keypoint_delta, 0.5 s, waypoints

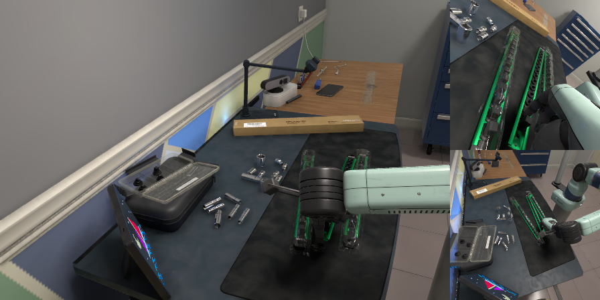R 188 536 621, 6 99 13, 44 -14 88, 31, tips 14 16 124, 15 81 125, 7 44 74, -10 40 66, -22 39 60. Camera 561, -3 47 88, 100 5 0

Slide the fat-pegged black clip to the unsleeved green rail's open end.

R503516506508497511491504477t502517498i502483498m500500498r500500498l501500498
